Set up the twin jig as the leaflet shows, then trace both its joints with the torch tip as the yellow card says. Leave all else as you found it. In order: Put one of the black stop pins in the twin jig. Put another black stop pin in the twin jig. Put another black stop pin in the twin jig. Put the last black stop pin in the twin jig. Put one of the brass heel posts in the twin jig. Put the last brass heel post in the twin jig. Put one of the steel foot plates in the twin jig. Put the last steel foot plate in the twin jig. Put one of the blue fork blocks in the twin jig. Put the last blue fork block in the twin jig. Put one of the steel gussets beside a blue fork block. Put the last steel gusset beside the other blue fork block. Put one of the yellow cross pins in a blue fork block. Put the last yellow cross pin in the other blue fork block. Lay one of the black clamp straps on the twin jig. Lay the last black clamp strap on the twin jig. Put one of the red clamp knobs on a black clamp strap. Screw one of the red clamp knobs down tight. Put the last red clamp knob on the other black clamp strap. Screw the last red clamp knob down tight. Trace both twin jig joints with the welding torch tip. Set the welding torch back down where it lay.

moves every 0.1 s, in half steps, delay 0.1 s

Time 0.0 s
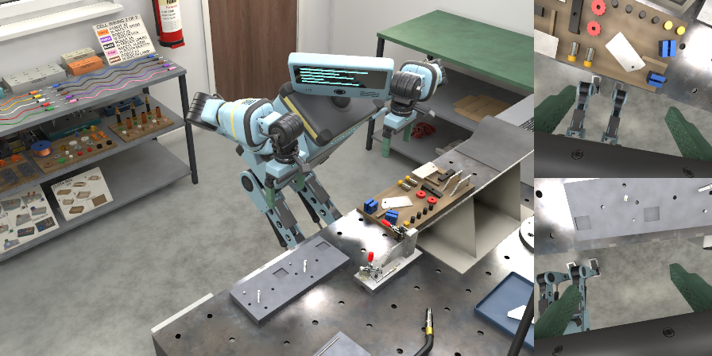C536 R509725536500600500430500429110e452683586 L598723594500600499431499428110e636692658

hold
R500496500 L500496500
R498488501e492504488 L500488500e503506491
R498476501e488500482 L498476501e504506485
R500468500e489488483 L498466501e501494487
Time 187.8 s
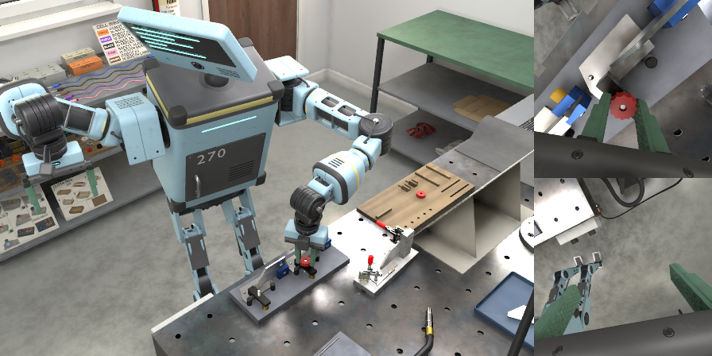C536 R387676474500600500412500453110e342642533 L523765512500600500595500469037e574694568

L500500500500452500500
L500500500500412500500
L500500500500396500500e501504502
L500500500500394500500
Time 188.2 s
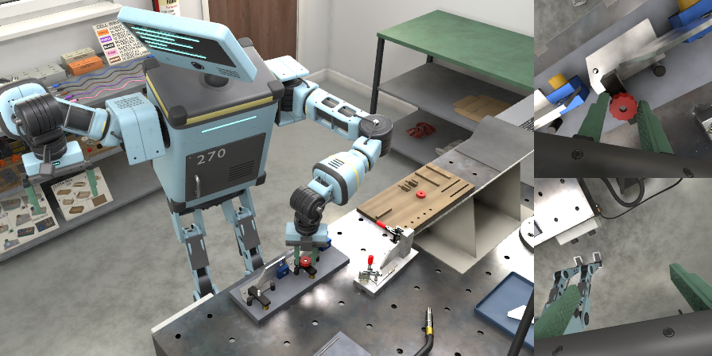C536 R387676474500600500412500453110e342642533 L523765513500600500600500503035e574696569

L500500500500392500500
L500500500500392500500e501504502
L502500499500390500500
L500500500500392500500
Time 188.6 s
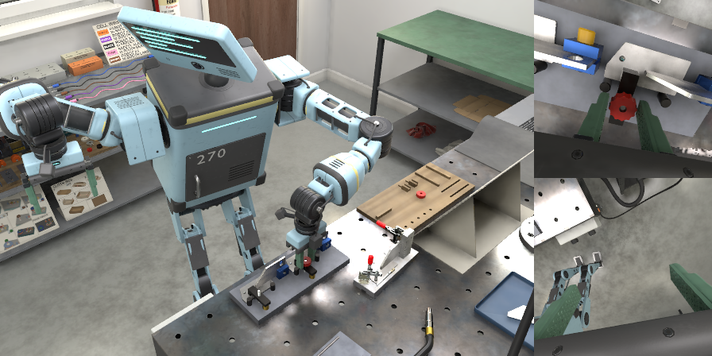C536 R387676473500600500412500453110e342642533 L523765513500600499566501575035e574697569

L500500500500392500500e500504500
L500500500500392500500
L500500500500392500500
L500500500500392500500
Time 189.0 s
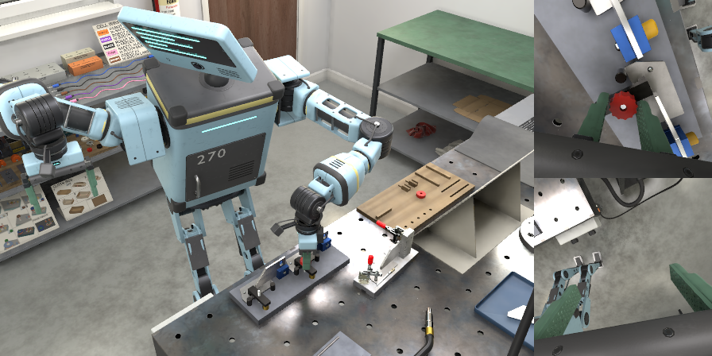C536 R387676473500600500412500453110e342643533 L523765512500600499490501600035e574698569

L500498500500392500500e498504501
L500500500500392500500
L500500500500392500500
L498502501501392502500e500508500
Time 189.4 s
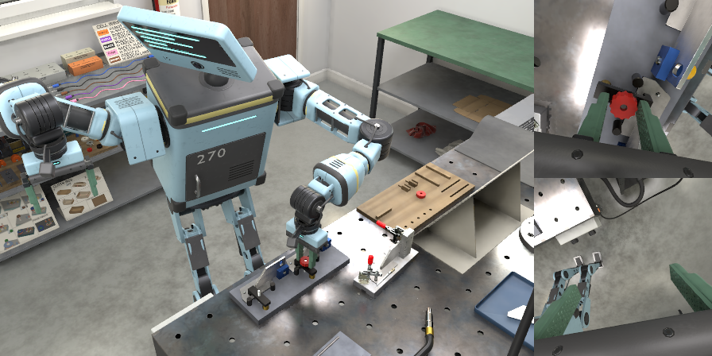C536 R387676474500600500412500453110e342642533 L524765512501600499421501561035e574700570

L500500500500392500500
L500500500500392500500
L500500500500392500500
L500500500500392500500e501506502
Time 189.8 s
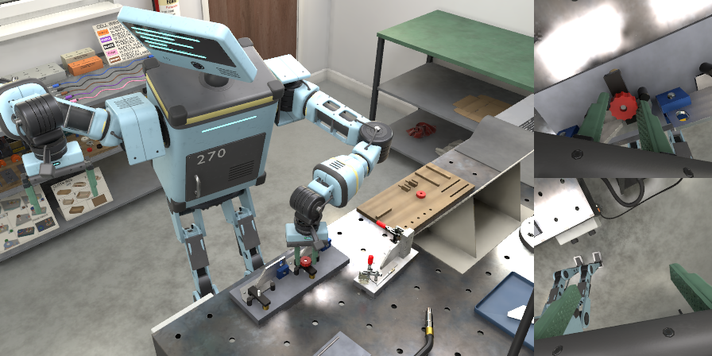C536 R387676473500600500412500453110e342642533 L523765513500600499403500474035e574703570

L500500500500392500500
L500500500500392500500
L500500500500392500500e499510503
L500500500498392501500
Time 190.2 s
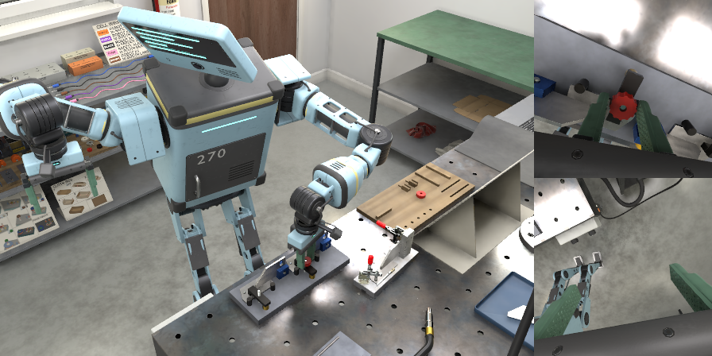C536 R387676473500600500412500453110e342642533 L523765513500600500453500412035e574705570

L500500500498392501500
L500500500500400500500e498510501
L500500500500438500500
L500500500500478500500
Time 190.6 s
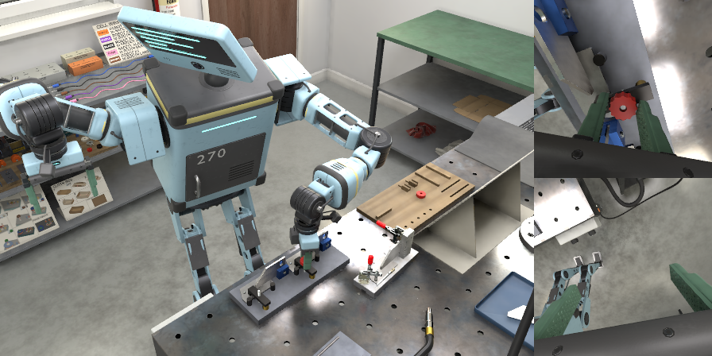C536 R387676474500600500412500453110e342642533 L523765513500600499521499402035e574707571

L500500500
L500500500500500500465
hold
L500500500
